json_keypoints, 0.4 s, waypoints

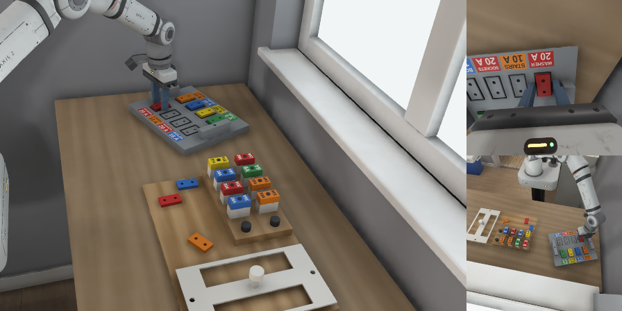R 582 457 37, 1 1 -100, -36 93 0, 36. Camera 309 -837 776, 31 76 -57, 94 -32 7
{"arm": {"points": [580.5, 456.6, 157.1, 591.9, 431.3, 37.1, 572.0, 483.5, 37.2]}}

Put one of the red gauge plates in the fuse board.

{"arm": {"points": [581.6, 453.9, 185.0, 591.7, 427.4, 65.1, 572.2, 480.0, 65.0]}}
